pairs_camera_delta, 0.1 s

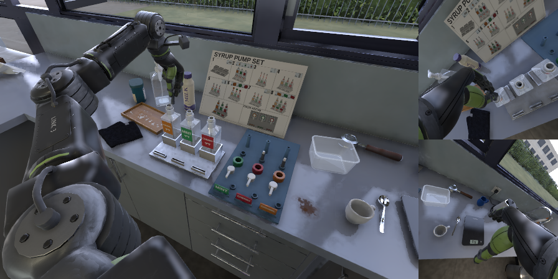R 492 20 293, 0 76 65, 74 -44 51, 96, tips 15 -12 123, 21 106 124, 4 106 125, -13 107 122, -28 104 102. L -128 -164 724, -14 89 43, -44 34 -83, 2, tips 15 -38 124, 24 -54 125, 6 -57 126, -10 -43 56, -22 -42 51. Base. Head 48 41. Camera 579, 0 -75 -66

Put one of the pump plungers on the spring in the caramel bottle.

R: position x=+0 y=+0 z=+0 rotation rx=+0.1 ry=+0.0 rz=+0.0 | L: position x=-5 y=+1 z=+0 rotation rx=-0.1 ry=+0.0 rz=+0.7 grip=-2 thumb thumb_x=+1 thumb_y=-10 thumb_z=-3 index index_x=-2 index_y=+5 index_z=-2 middle middle_x=+0 middle_y=+7 middle_z=-3 ring ring_x=+0 ring_y=+0 ring_z=+0 little little_x=+1 little_y=+1 little_z=+1 | base forward=+0 left=+0 turn_left=+0.0
